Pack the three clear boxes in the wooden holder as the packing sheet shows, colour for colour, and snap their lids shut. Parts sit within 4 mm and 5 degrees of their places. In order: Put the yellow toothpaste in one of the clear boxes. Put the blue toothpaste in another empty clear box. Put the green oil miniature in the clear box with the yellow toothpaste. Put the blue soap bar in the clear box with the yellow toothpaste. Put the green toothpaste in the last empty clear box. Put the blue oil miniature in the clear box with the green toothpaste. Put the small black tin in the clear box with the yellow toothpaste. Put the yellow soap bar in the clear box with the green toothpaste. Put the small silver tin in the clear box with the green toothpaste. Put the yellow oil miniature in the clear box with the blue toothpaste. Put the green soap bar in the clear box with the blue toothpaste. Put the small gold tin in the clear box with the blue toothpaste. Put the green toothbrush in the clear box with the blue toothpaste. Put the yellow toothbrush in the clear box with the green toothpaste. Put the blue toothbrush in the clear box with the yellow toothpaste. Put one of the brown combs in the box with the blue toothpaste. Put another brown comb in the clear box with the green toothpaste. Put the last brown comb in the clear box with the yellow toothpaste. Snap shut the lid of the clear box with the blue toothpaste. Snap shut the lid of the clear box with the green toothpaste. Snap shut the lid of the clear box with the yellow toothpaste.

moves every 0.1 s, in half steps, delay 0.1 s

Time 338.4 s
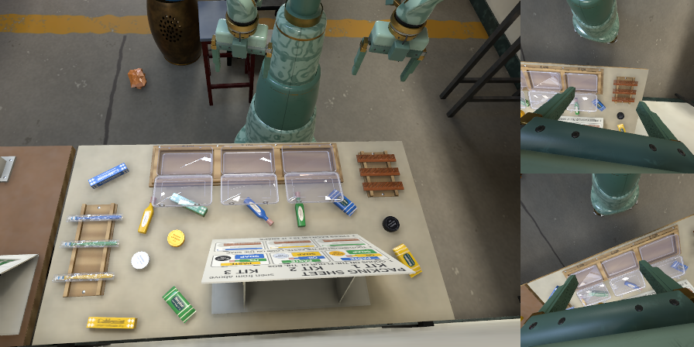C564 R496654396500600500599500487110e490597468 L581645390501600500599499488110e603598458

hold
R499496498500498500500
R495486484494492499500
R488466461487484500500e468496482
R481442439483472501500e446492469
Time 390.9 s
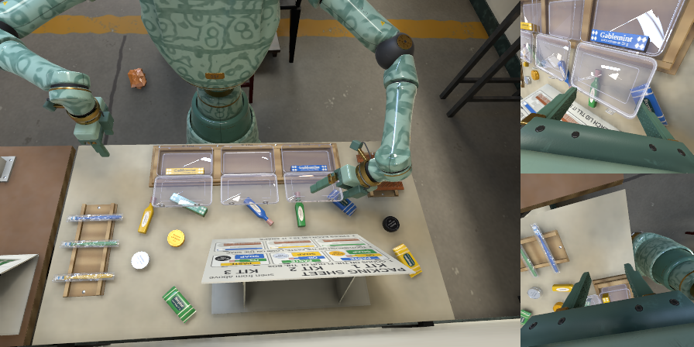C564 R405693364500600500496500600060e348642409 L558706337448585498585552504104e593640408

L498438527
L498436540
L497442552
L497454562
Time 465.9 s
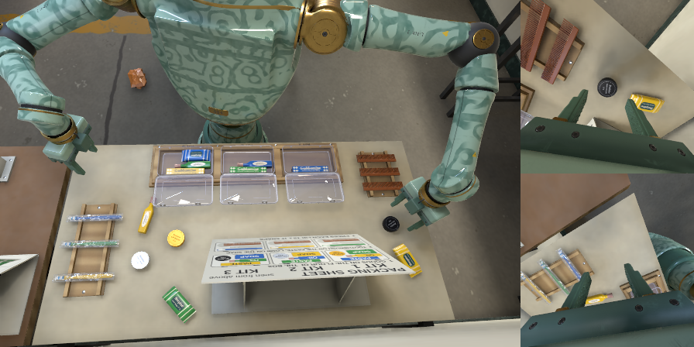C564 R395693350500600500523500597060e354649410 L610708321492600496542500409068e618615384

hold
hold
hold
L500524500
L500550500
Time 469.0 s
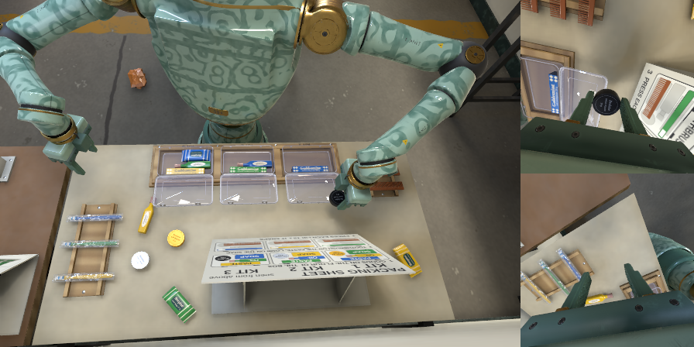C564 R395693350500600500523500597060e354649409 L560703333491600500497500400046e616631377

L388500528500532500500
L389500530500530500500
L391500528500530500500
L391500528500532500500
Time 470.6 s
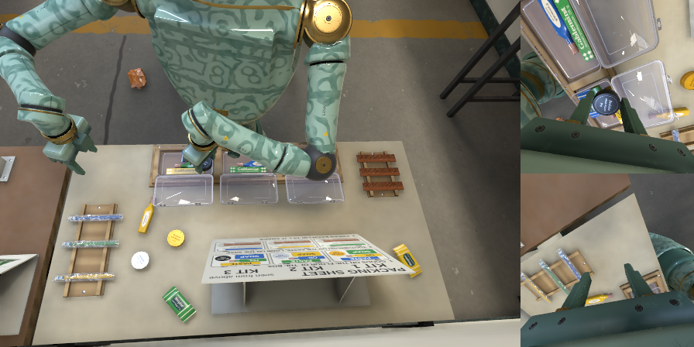C564 R394693350500600500523500597060e354649409 L465704358494600505442500419046e534669341

L399510539e402510533
L418510535e422508532
L441508525e446506529
L464506515e467506520
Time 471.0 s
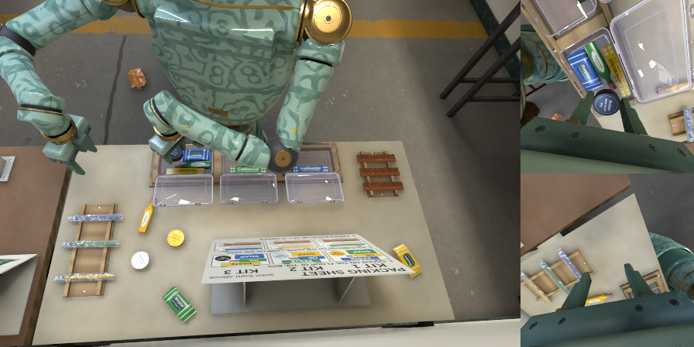C564 R394694350500600500523500597060e354649410 L446706365494600505442500419046e516670348

L479504509
L491502504
hold
L501500502
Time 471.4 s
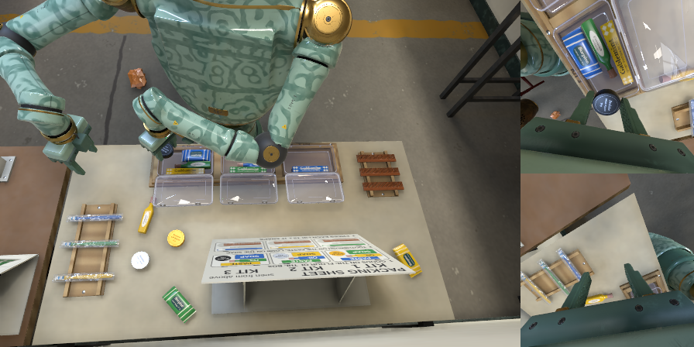C564 R394693350500600500523500597060e354649410 L442707367493600505442500418046e514670349

hold
hold
L504524499
L507546500
L506552501
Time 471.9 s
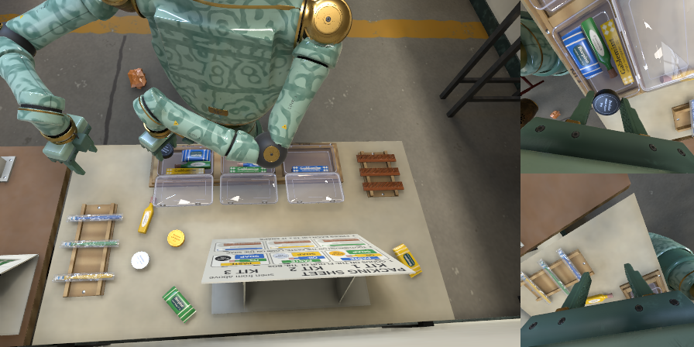C564 R394693350500600500523500597060e354649410 L442710367493600505442500418046e515673351

L501544502
L501532502
L501522502500498500500e502514516
L500514500e500510513
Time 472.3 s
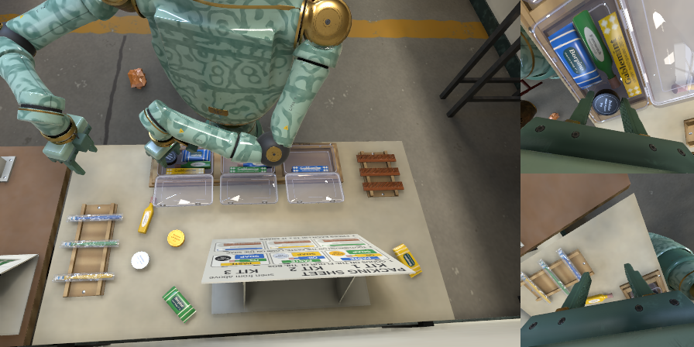C564 R394693350500600500523500597060e354649410 L443719367493600505442500418046e517677355

L498510501500500500510
L500504500500500500503
L501498502500500500500
L501484502
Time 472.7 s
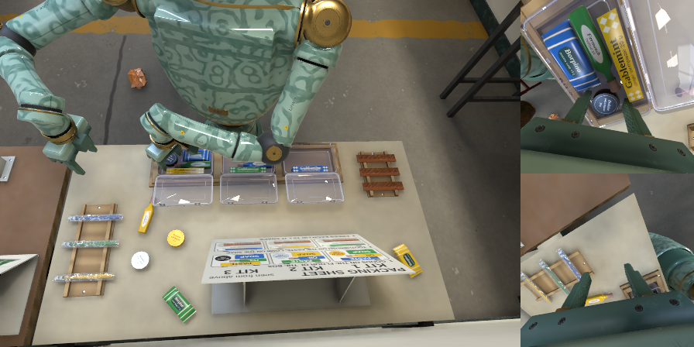C564 R394693350500600500523500597060e354649410 L443721367493600505443500418049e517678356

L500470500499500498500
L500474500494500492500
L500488500489500486500
L500496500491500489500
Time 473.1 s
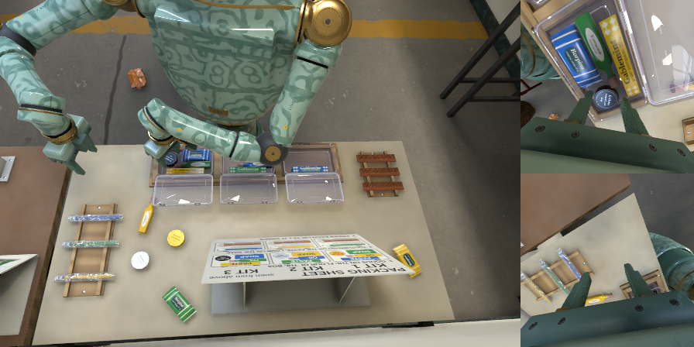C564 R395693350500600500523500597060e354649410 L443716367495600503443500418049e515675354

hold
hold
L500498500500500500466
hold
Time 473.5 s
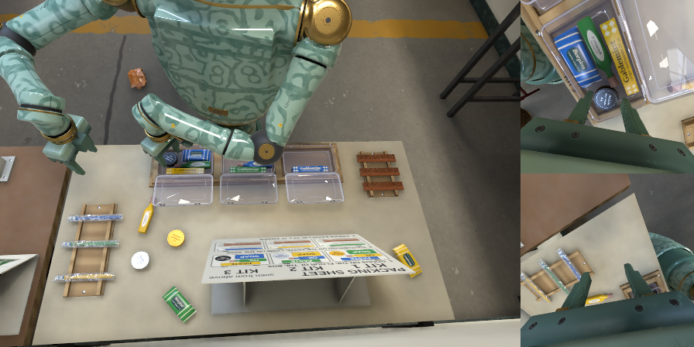C564 R395693350500600500523500597060e354649410 L443716367500600500443500418049e512673353

hold
hold
L501500502
L498506504
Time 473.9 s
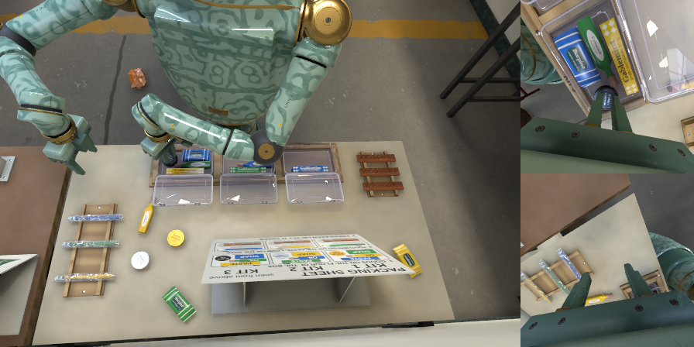C564 R394693350500600500523500597060e354649410 L443716367500600499443500418015e512673353

L494512505
L495514504
L498510501
L502506506
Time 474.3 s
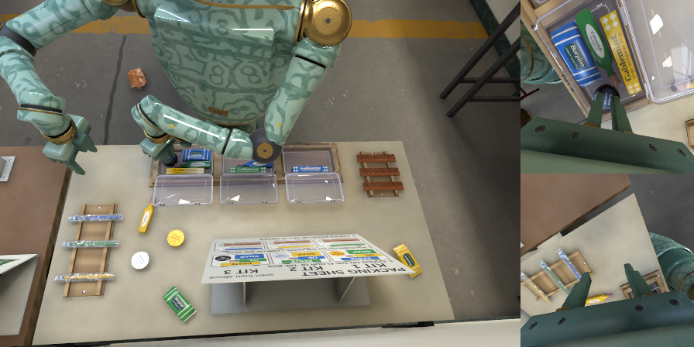C564 R394693350500600500523500597060e354649410 L442718368500600500443500418015e511674354

L503506510
hold
L502504503
L503494500
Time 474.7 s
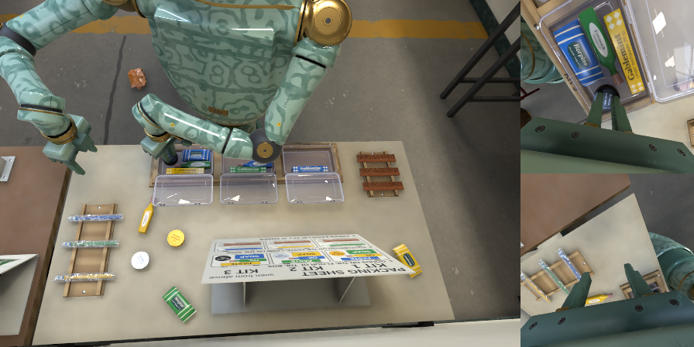C564 R394693350500600500523500597060e354649410 L442718369500600500443500418015e511674355

L503484500
L501484502
hold
hold
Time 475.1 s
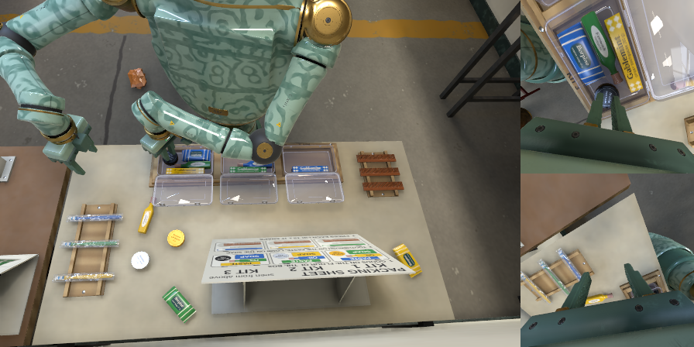C564 R394693350500600500523500597060e354649410 L442716369500600500443500418015e511673353

hold
L500478500e495492494
L502450499e493476480
L506422498
L510402497
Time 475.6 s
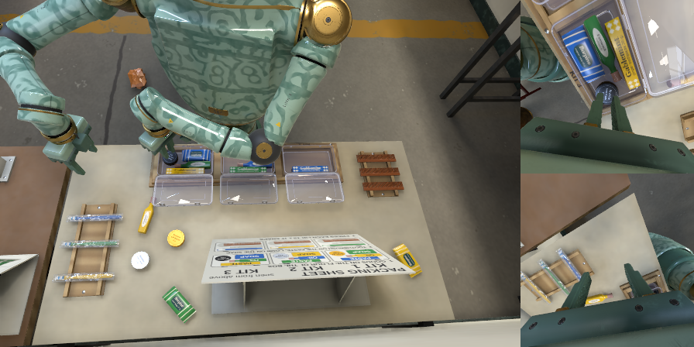C564 R394693350500600500523500597060e354649410 L442709369500600499443500418015e510667349

L514392495
L516390495502500499540e494406449
L526394491502500499540e505408454
L539402485502500499540e520410454
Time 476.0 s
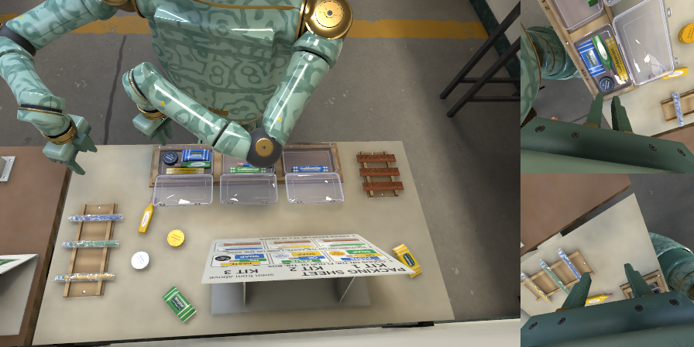C564 R394693350500600500523500597060e354649410 L445689368500600499443499418029e508653340

L560420477502500499540e547426456
L578442468502500499540e572448460
L594466461502500499515e592470465
L602486459502496499500e607478469
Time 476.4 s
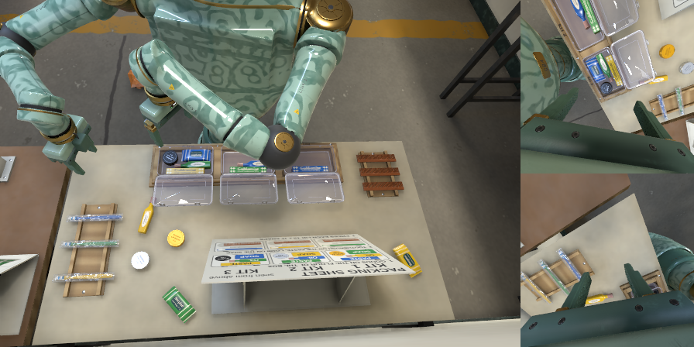C564 R394693350500600500523500597060e354649410 L459671362499600500443499418106e523636329

L604496458500476497500e617472476
L603500457500452497500
L601500458502436499500
L604500458502428499500
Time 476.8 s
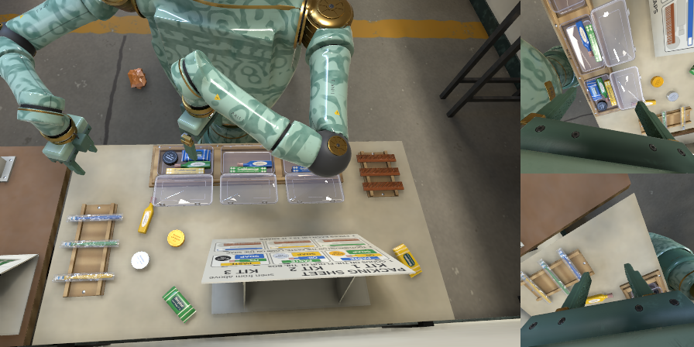C564 R394693350500600500523500597060e354649410 L480671353500600500463500407105e549631326

L604498458500426497500e623480519
L604498458499426498500
L604500458500426500500
L603500457500426500500
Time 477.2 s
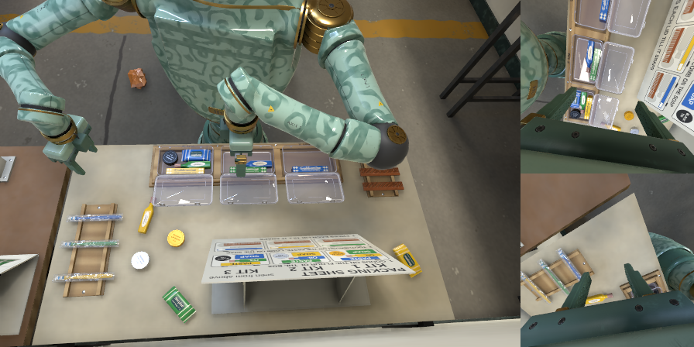C564 R394693350500600500523500597060e354649410 L502670344500600499516500401105e575627332

L603500457502424499500
L603500457502424499500e598492569
L602500459499426498500
L604500458499426498500
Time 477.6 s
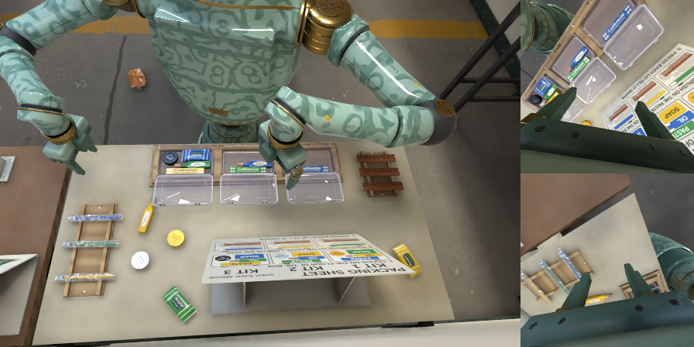C564 R394694350500600500523500597060e354649410 L524671334499600500566501425105e597625347

L601498458500428500500
L601500458500428500500
L603500457500426497500
L603500457500426497500
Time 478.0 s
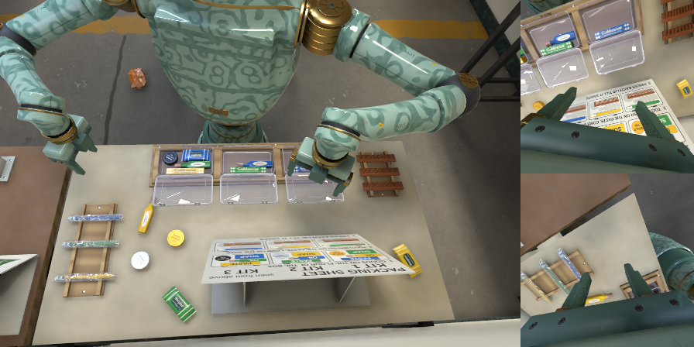C564 R395693350500600500523500597060e354649410 L545671325499600500595501470105e609623362

L601498458500428500500
L602500459500428500500
L602500459499428498500
L601500458499428498500
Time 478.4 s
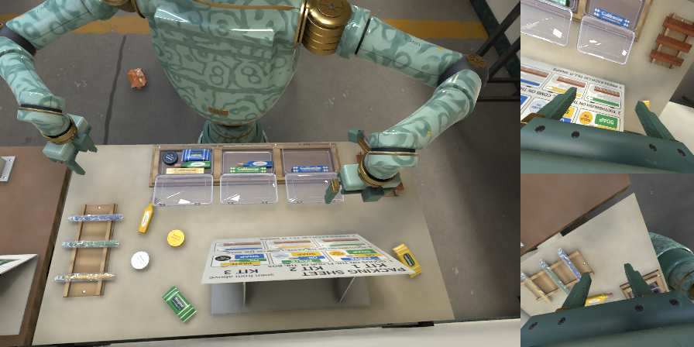C564 R395693350500600500523500597060e354649410 L567671316499600501597500523105e614622371

L601500458499426498500
L601500458499426498500
L600504459499428498500
L598510457500428500500
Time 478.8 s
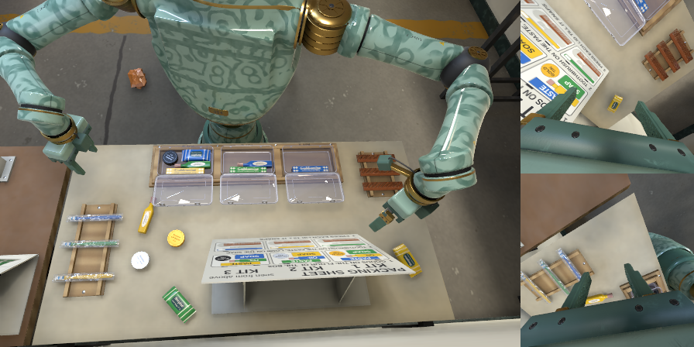C564 R395693350500600500523500597060e354649410 L589671307500600500571500570105e615622374

L592530459500428500500
L583552464499428498500
L562576473499428498500
L544592479499428498500
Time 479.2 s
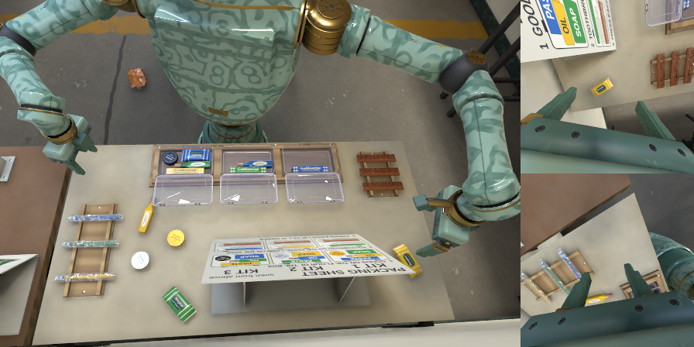C564 R395693350500600500523500597060e354649410 L608679299499600500524500597105e614624370

L531602484499428498500
L524604489499430498500
L516586491499442498500
L511566494499456498500
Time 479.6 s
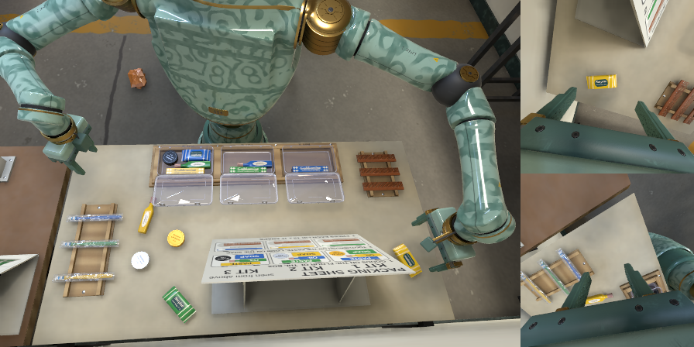C564 R395693350500600500523500597060e354649410 L615700296500600501472499596105e611629366

L505542496499472498500
L502524499499484498500
L500510500
hold
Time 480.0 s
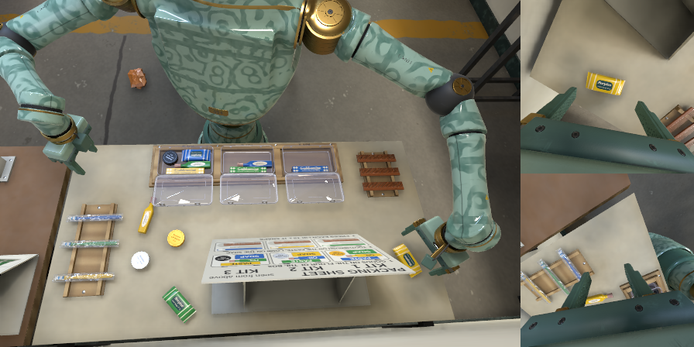C564 R395693350500600500523500597060e354649410 L616708296500600500455500589105e610631364

hold
hold
hold
L498526494500502500500
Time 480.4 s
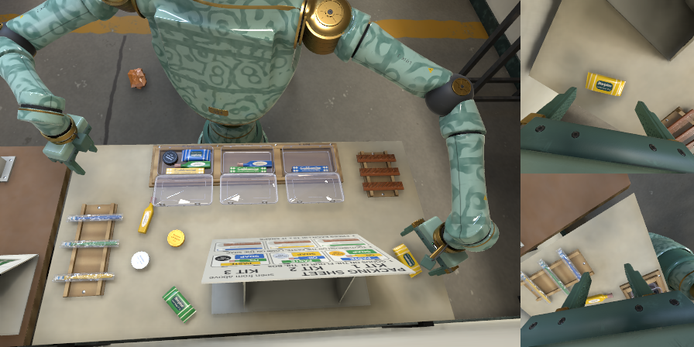C564 R395693350500600500523500597060e354649410 L616708295500600500455500589105e610631364

L496552488500506500500
L497566490
L501562494
L499544498
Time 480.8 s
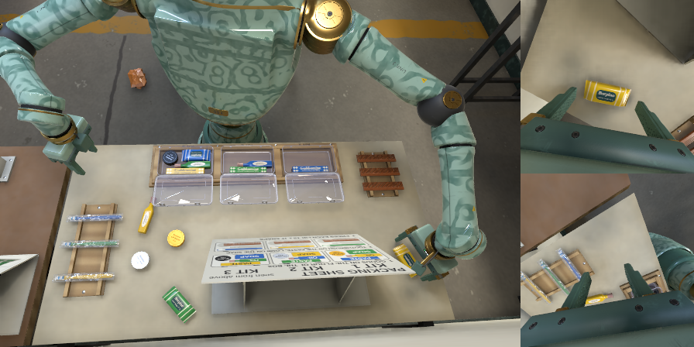C564 R395693350500600500523500597060e354649410 L616721294500600500457500590105e606637359

L500526500
L500510500
hold
hold
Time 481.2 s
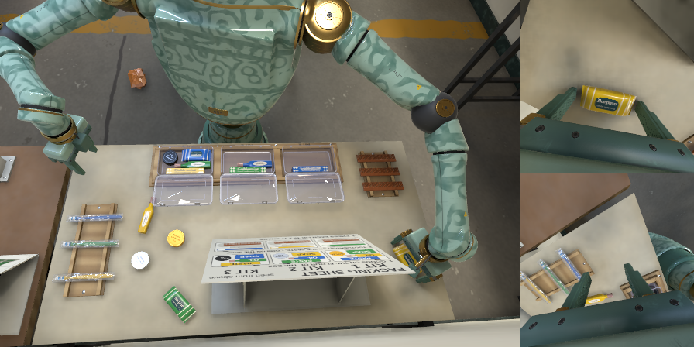C564 R395693350500600500523500597060e354649410 L615724293500600500457500590105e604639358

L501500502500500500471
hold
hold
hold
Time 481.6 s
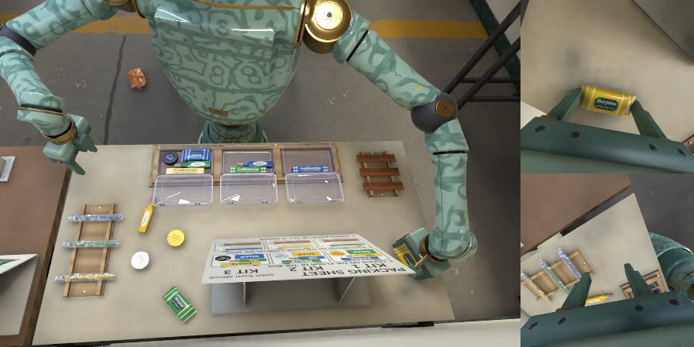C564 R395693350500600500523500597060e354649410 L616724293500600500457500590087e604639358

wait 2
L498476501
L500450503500506500500
L503430518500530500500
L504420535500556500500
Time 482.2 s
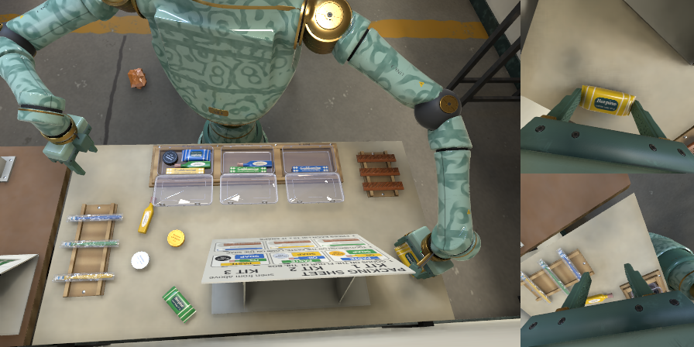C564 R395693350500600500523500597060e354649410 L615718294501600500461500592087e608635362

L506416544501568502500
L501414544501572502500
L490416540501574502500
L477416535501574502500
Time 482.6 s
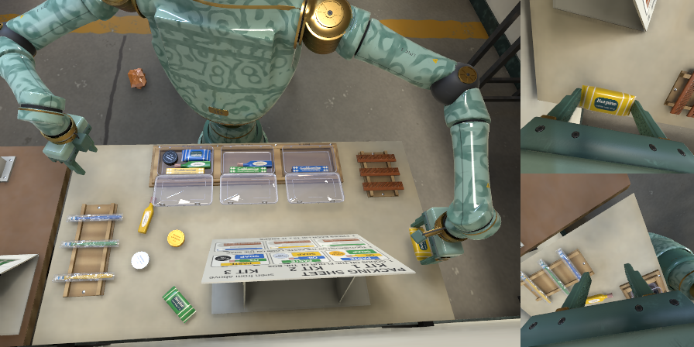C564 R395693350500600500523500597060e354649410 L616700303501600499510501599087e615626374

L458422530503572500500
L444428523502572499500
L431438515500574500500
L423446511501574502500
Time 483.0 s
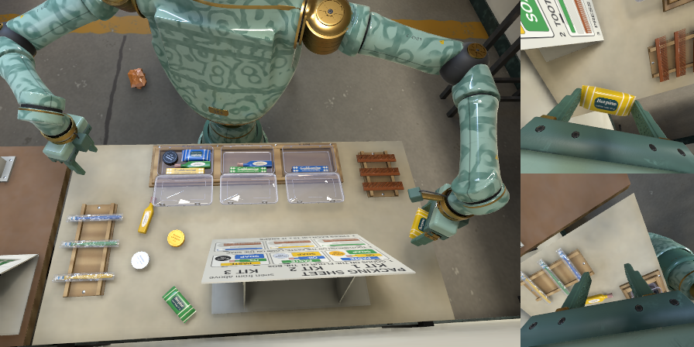C564 R395693350500600500523500597060e354649410 L606684308501600499560500580087e617622380

L418452508503572500500
L415454504503572500500
L412460504501572502500
L410464504501574502500
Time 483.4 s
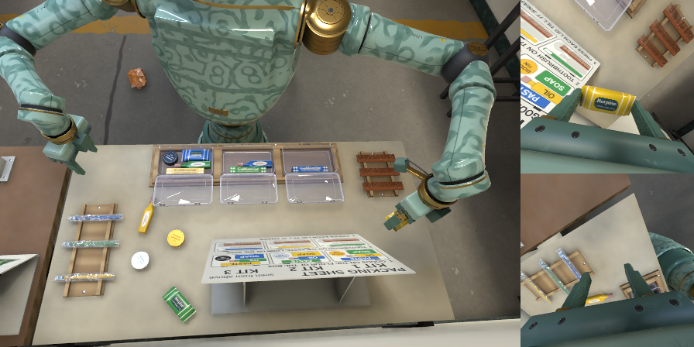C564 R395693350500600500523500597060e354649410 L591675310501600500590499545087e617622377

L407468503500574500500e484498457
L407474503500572500500e478498451
L407480503500572500500
L408486505503572500500
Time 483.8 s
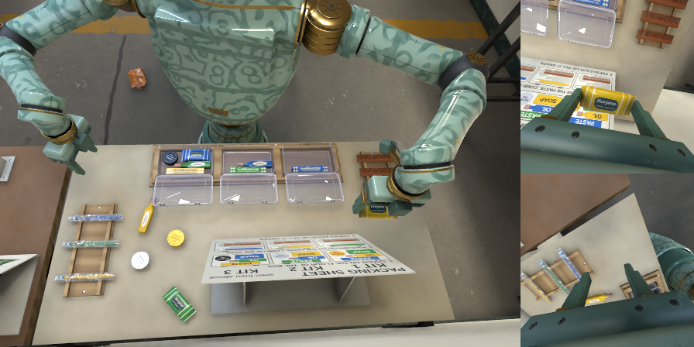C564 R395694350500600500523500597060e354650409 L570668310501600500599499485087e612623366

L407486503501572502500
L404486503500572500500
L405486505500570500500
L406488506500570500500
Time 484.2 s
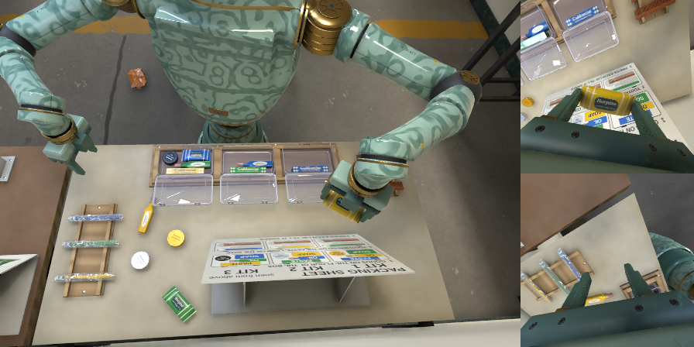C564 R395693350500600500523500597060e354649409 L549665311501600500577499436087e603624353

L406490509500572500500
L408494515498572501500
L411500525500572503500
L414506536501572502500e443524458
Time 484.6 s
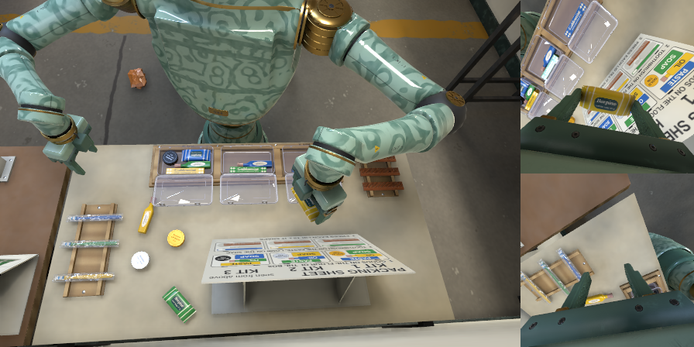C564 R394693350500600500523500597060e354649409 L530664313501600500534499406087e591626342

L420514546500572500500
L426520554500570500500
L429524559500570500500
L433526561501570502500
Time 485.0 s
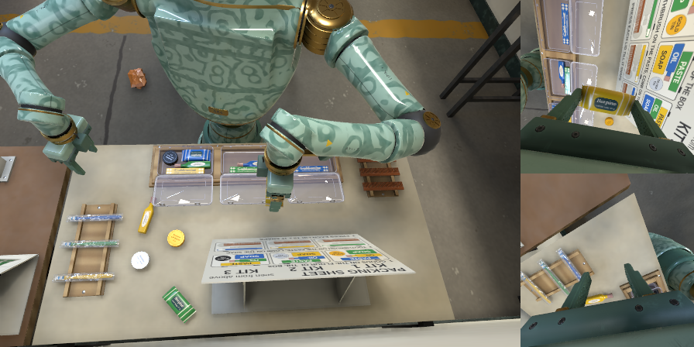C564 R395694350500600500523500597060e354649410 L513667324501600500481500402087e579631335

L437530563501572502500e441544479
L440532563500572500500
L445540563500572500500e440540488
L449548562500572500500
